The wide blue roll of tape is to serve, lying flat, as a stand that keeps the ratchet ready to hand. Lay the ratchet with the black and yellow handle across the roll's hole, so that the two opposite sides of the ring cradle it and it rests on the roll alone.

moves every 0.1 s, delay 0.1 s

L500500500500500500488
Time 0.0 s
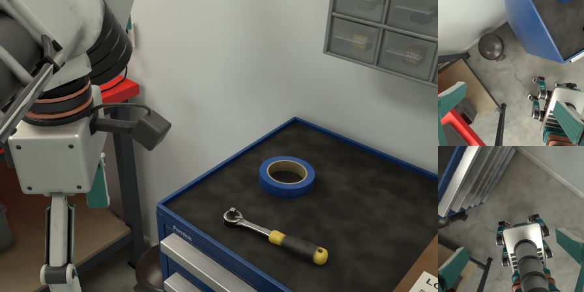C533 R463597342500600500504500400144e453537258 L452588472500600500504500400144e456557396

L503501502502500500500
L509502506504499499482e502507498
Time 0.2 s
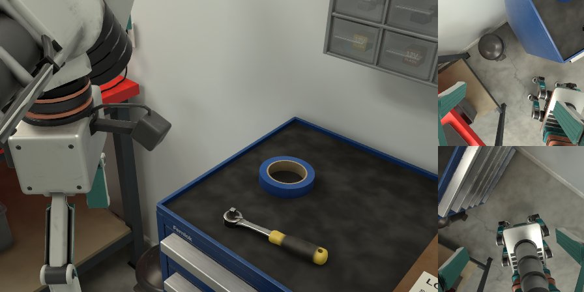C533 R463597342500600500504500400144e453537258 L452588472500600500504500400143e456557396

L518505512508498498500e505517500
L527507518512497497493
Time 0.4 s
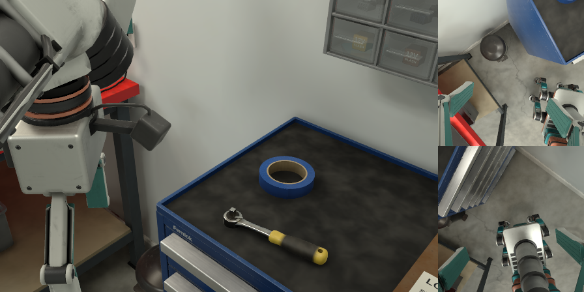C533 R463597342500600500504500400144e453537258 L453588473501600503504503400126e457558396

L537510524517497496500
Re500500500 L546513528520497494494e511561506
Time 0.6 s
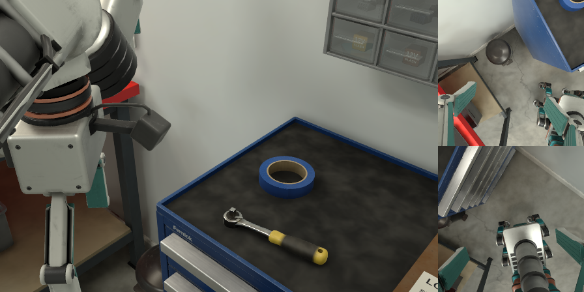C533 R463597342500600500504500400144e453537258 L457589476502600509506509401119e458562396

L554515529522497493500e508572508
L559517527523498491493e504576514
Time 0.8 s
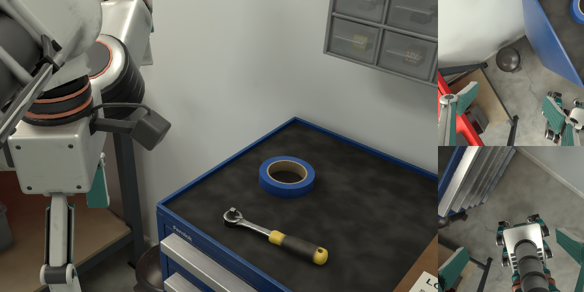C533 R463597342500600500504500400144e453537258 L463591480504598518508517402113e460572397

L563519523523500490500e498584517
L567522518522502489494e491588522
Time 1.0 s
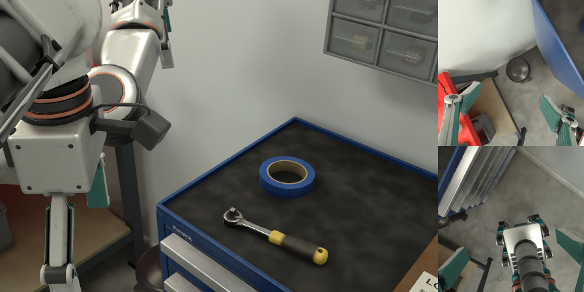C533 R463597342500600500504500400144e453537258 L474594485508594533511532406106e461583399

L569524508520506488500e485584524
L568527496516510487494e479580526
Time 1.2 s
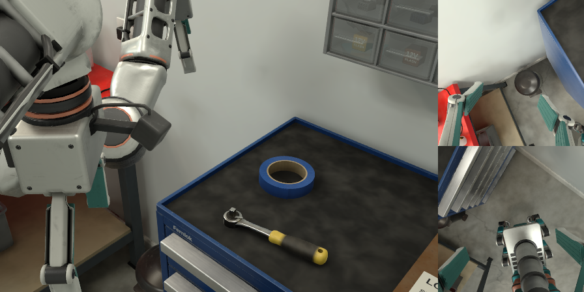C533 R463597342500600500504500400144e453537258 L485597489514588545513543411099e460597402

L564529482511515486500e478569517
L559530469506518486493
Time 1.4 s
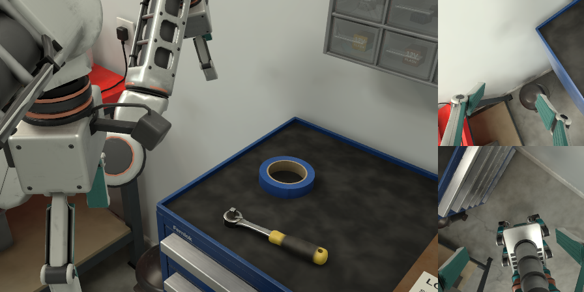C533 R463597342500600500504500400144e453537258 L496602488522583552511550414093e457609406

L551530458501521487500
L543528449497522489494
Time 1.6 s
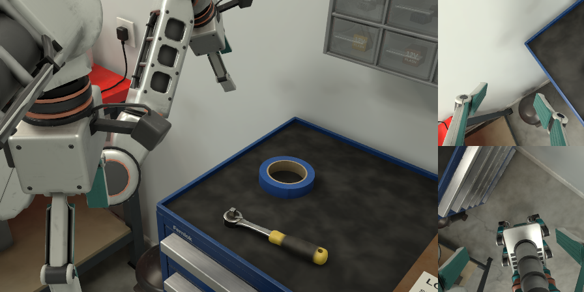C533 R463597342500600500504500400144e453537258 L506607483533579551506553415086e454619408

L534526444494523491500e487527483
L526524441491523493493e489522483
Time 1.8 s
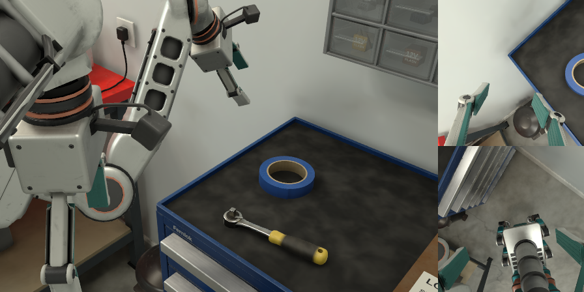C533 R463597342500600500504500400144e453537258 L513611475543578546499551414080e451626406

L518523439489523495500e489520489
L513523437487523497494e490518491
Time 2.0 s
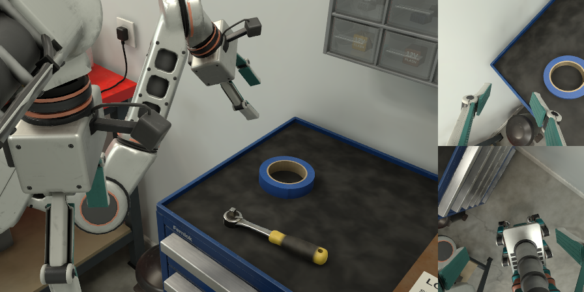C533 R463597342500600500504500400144e453537258 L517615465551578536489547412073e449630403

L508522436486522498500e490516492
L504521435485521500494e491514491
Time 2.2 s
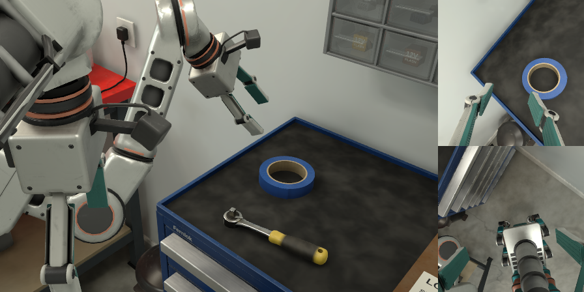C533 R463597342500600500504500400144e453537258 L518618458555579527482543412066e447633402

L500520438485519501500e492511489
L499514456489513501500
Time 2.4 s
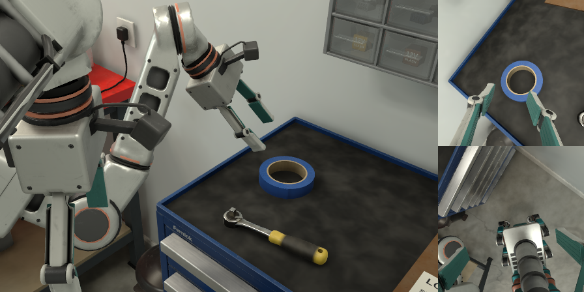C533 R463597342500600500504500400144e453537258 L519622447558580514471536411060e446636400

L499507476
hold
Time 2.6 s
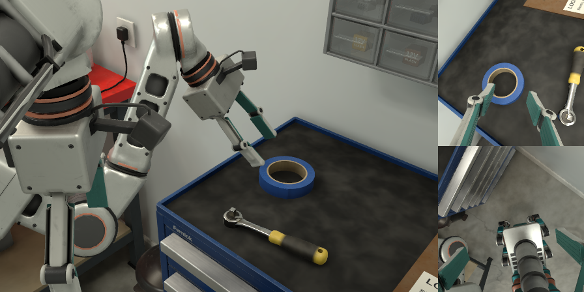C533 R463597342500600500504500400144e453537258 L519625437558581502462529412060e444637398

hold
hold
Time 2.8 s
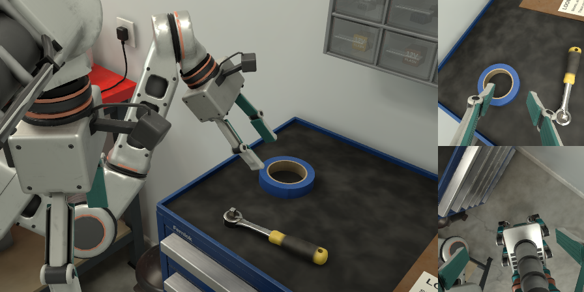C533 R463597342500600500504500400144e453537258 L519625436558581500461528412060e444638398

hold
hold
L501498500e500500504
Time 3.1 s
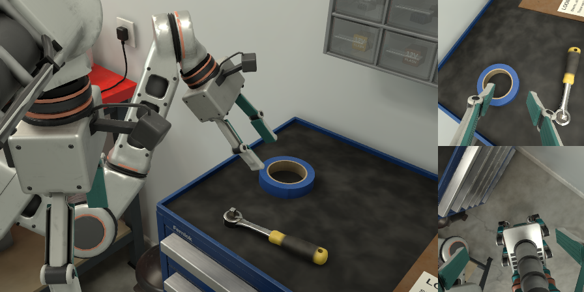C533 R463597342500600500504500400144e453537258 L519625436558581500461527412060e444637398

L504495498499501498500e499502510
L506492495498502497500e498504517
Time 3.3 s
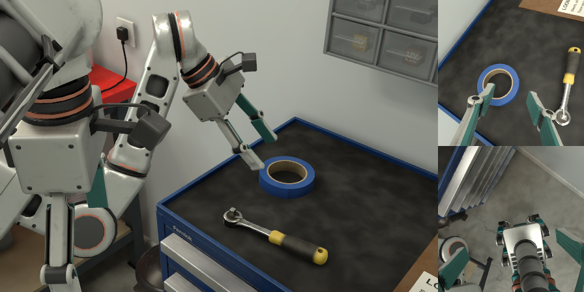C533 R463597342500600500504500400144e453537258 L519625436558581500461528412060e444637398

L507491491497502496500e495507523
L507490487497503496500e493508529
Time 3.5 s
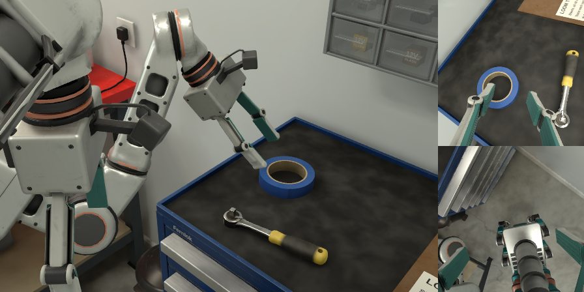C533 R463597342500600500504500400144e453537258 L520623435560580498460527412060e444638400

L506492481496504496500e491509535
L504495476495505498500e489509539
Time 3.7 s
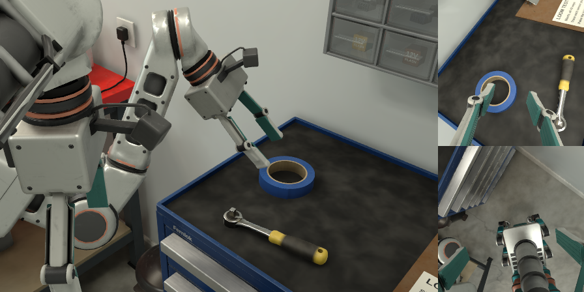C533 R463597342500600500504500400144e453537258 L521622433561579496460527412060e443639405

L500501471493506500500e486508542
L495508468492507503500e484507543
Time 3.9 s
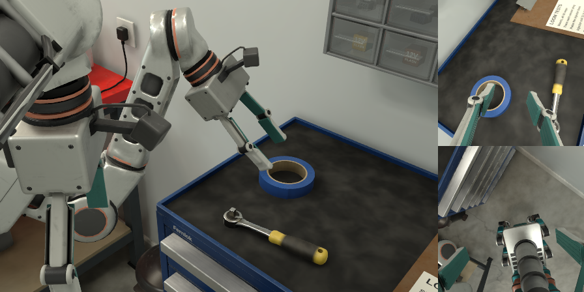C533 R463597342500600500504500400144e453537258 L522621429562578493458525413060e442641411

L489514467492508506500e483506543
L484521467492507509500e482505541
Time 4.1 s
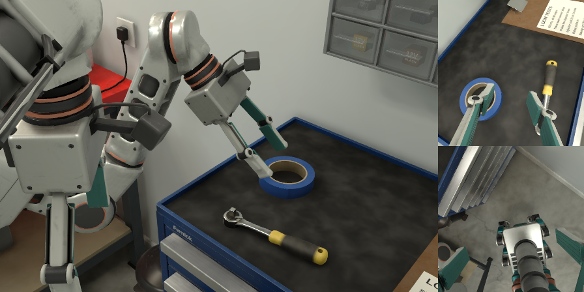C533 R463597342500600500504500400144e453537258 L521622424560579487455521413060e439642418

L480524470492506511500e483503538
L478526474492505512500e483502534
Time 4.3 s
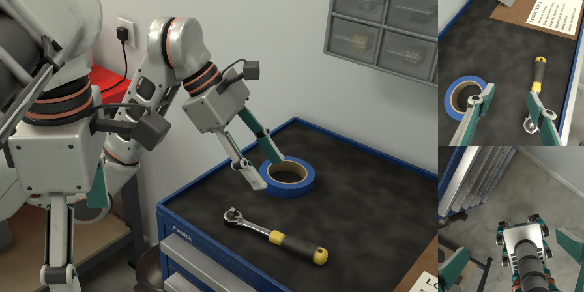C533 R463597342500600500504500400144e453537258 L519625418556581482450515414060e437643424

L478524478493504512500e485501529
L481520483494504510500e488500523
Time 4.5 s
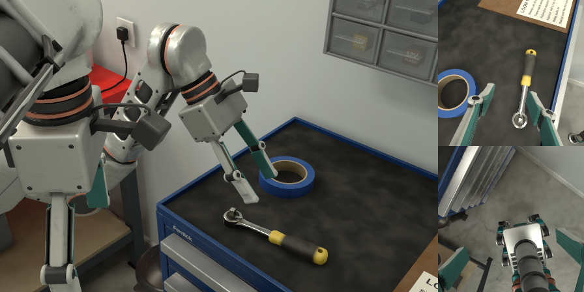C533 R463597342500600500504500400144e453537258 L515630414550584478448509415060e434643430

L485515488496503508500e492500516
Le495500509
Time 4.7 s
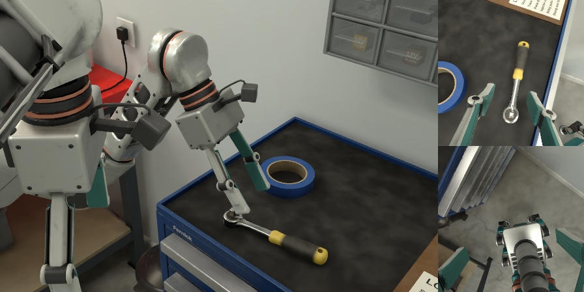C533 R463597342500600500504500400144e453537258 L512633411545586474446503416060e432643434

L496504498
hold
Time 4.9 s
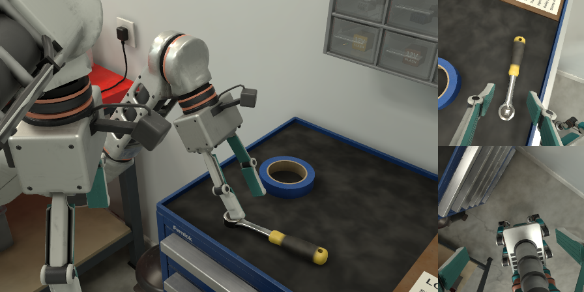C533 R463597342500600500504500400144e453537258 L511634410542586473445501417060e431643436

hold
L500500500
hold
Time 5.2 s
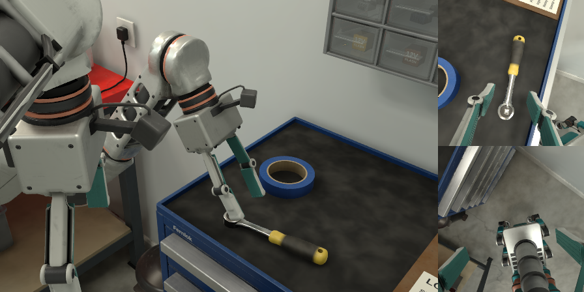C533 R463597342500600500504500400144e453537258 L511635410542587472445500417060e430643437

L500501499
L502504498
L504509497
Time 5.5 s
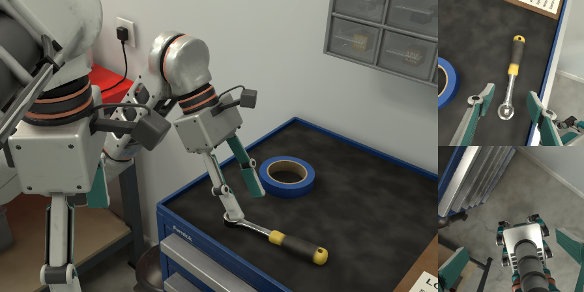C533 R463597342500600500504500400144e453537258 L511635410542587472445500417060e430643437

L507516495
L509520494500499500479
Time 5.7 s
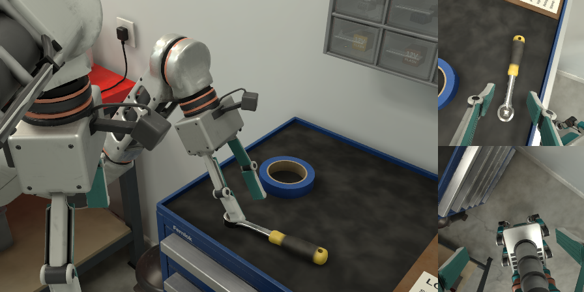C533 R463597342500600500504500400144e453537258 L511636410542587472445500417060e430644436

L510521493
L509519493
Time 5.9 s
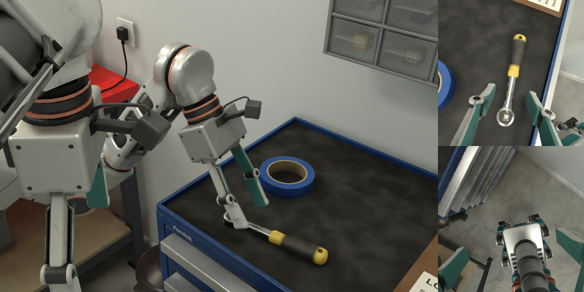C533 R463597342500600500504500400144e453537258 L513640409542587472445500417049e430646433

L508516495
L505512497
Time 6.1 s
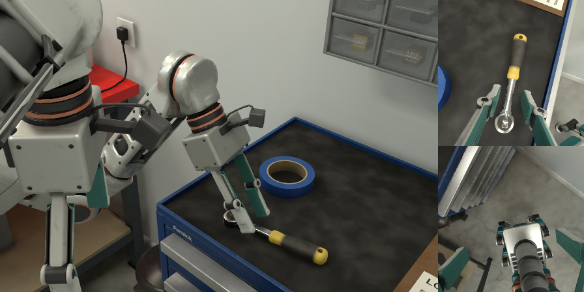C533 R463597342500600500504500400144e453537258 L514643408542587473445500416039e430647429

L503507498
L501503499500500500500
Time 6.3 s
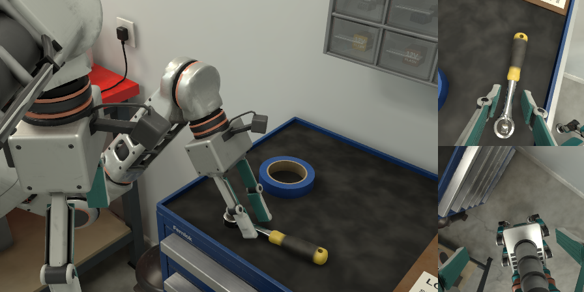C533 R463597342500600500504500400144e453537258 L515645407542587473445500416039e430649427

hold
L500500500500500500461
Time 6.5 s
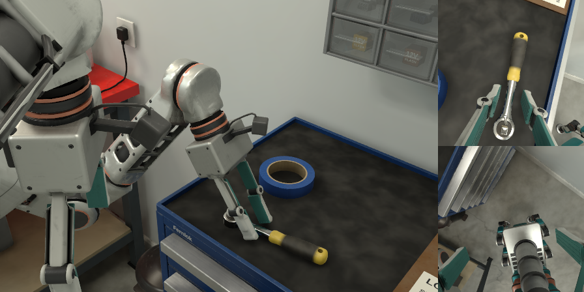C533 R463597342500600500504500400144e453537258 L515645407542587473445500416039e429649426

hold
hold
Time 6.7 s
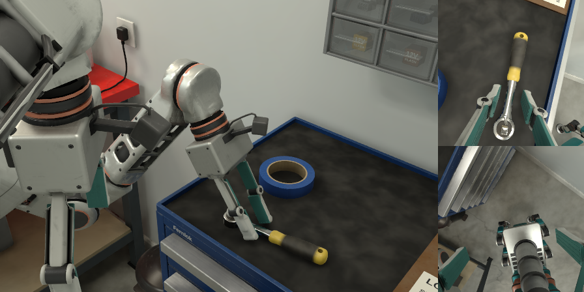C533 R463597342500600500504500400144e453537258 L515645407542587473445500416035e429649426

hold
hold
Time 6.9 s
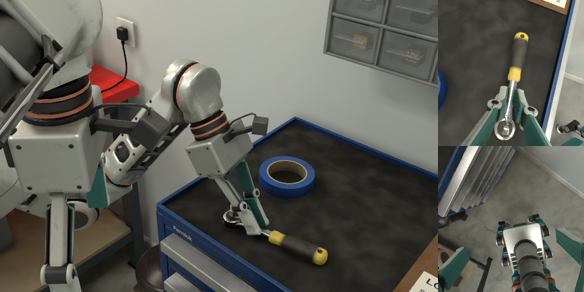C533 R463597342500600500504500400144e453537258 L515645407542587473445500416014e429649426

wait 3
L500493500
L500486501
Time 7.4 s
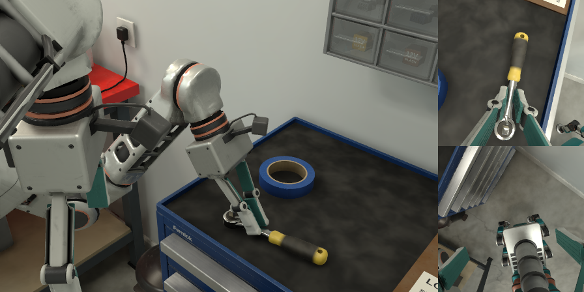C533 R463597342500600500504500400144e453537258 L515645407542587473445500416014e429649426

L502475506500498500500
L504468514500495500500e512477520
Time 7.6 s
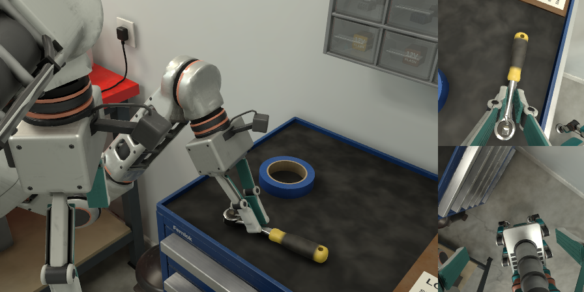C533 R463597342500600500504500400144e453537258 L515644407542587473445500416014e430648427

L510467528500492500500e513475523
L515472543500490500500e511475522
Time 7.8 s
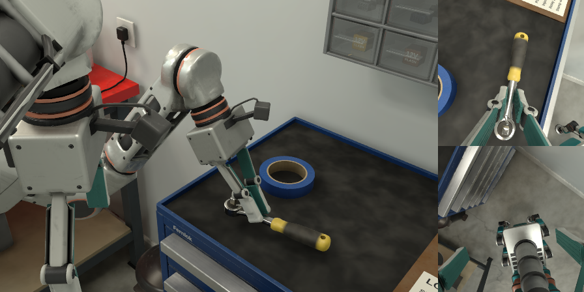C533 R463597342500600500504500400144e453537258 L516638409542587474448500415014e432645430

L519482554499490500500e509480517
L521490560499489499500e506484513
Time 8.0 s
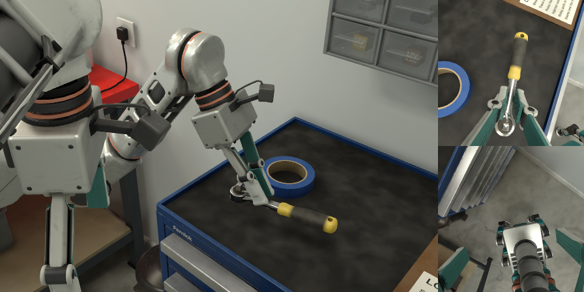C533 R463597342500600500504500400144e453537258 L519633417544587476453500412000e434641434

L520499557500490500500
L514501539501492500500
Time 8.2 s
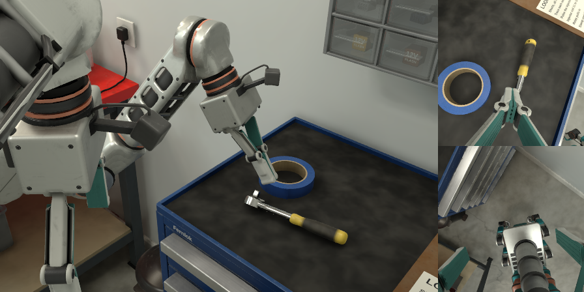C533 R463597342500600500504500400144e453537258 L522632426545587478458499409000e436637436

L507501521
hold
